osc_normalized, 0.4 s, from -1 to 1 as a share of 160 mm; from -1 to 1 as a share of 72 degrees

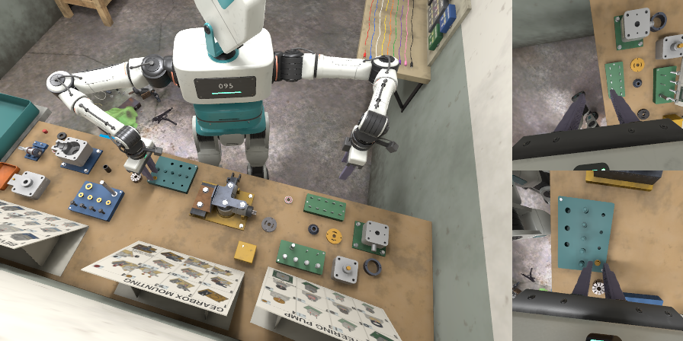R 294 -326 61, 0 0 -100, 93 -37 0, 25. L 401 400 213, -1 0 -100, 94 -34 -1, 60. Base. Camera 853 30 1090, -47 6 -88, 8 100 2

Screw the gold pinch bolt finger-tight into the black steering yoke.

[0.004, 0.002, -0.116, 0.000, 0.001, -0.015, 0.61, 0.000, 0.000, 0.000, 0.000, 0.000, 0.000, 0.07, 0.000, 0.000, 0.000]
